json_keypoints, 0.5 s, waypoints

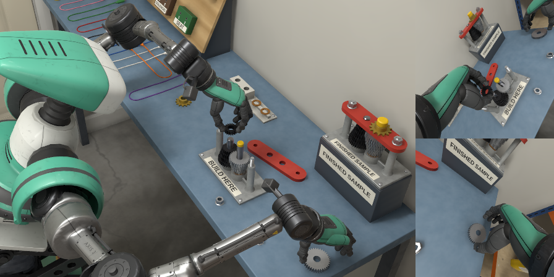R 655 -459 40, 2 1 -100, 98 17 2, 69, tips 15 5 124, 21 89 126, 4 89 125, -12 89 122, -28 91 109. L 563 -133 143, 4 -2 -100, -95 29 -4, 23, tips 16 -29 124, 21 -66 126, 4 -67 125, -12 -61 122, -28 -63 109. Base. Camera 206 -1052 1001, 23 70 -67, 95 -31 1
{"right": {"points": [652.8, -460.5, 159.7, 611.3, -467.1, 38.8, 698.6, -451.8, 40.5], "thumb": [14.7, 5.0, 124.4], "index": [21.2, 88.6, 125.8], "middle": [4.1, 88.6, 125.4], "ring": [-12.4, 89.1, 121.9], "little": [-27.6, 91.3, 108.5]}, "left": {"points": [558.7, -130.5, 263.4, 542.8, -126.7, 142.6, 583.6, -139.3, 144.4], "thumb": [15.8, -29.0, 124.0], "index": [20.8, -66.5, 125.7], "middle": [3.9, -67.0, 125.3], "ring": [-12.2, -60.8, 121.9], "little": [-27.9, -63.0, 109.5]}, "base": [0.0, 0.0, 0.000]}

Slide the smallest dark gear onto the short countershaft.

{"right": {"points": [652.7, -459.9, 159.4, 611.6, -467.0, 38.5, 698.7, -451.7, 40.4], "thumb": [14.7, 5.1, 124.5], "index": [21.1, 88.8, 125.8], "middle": [4.1, 88.4, 125.4], "ring": [-12.4, 88.9, 121.8], "little": [-27.4, 91.0, 108.7]}, "left": {"points": [559.1, -129.8, 233.0, 550.2, -128.1, 112.5, 576.7, -136.2, 113.7], "thumb": [16.6, -38.9, 121.7], "index": [20.5, -59.8, 124.1], "middle": [4.1, -63.3, 124.2], "ring": [-12.2, -61.3, 122.0], "little": [-27.8, -63.0, 109.5]}, "base": [0.0, -0.5, 0.000]}
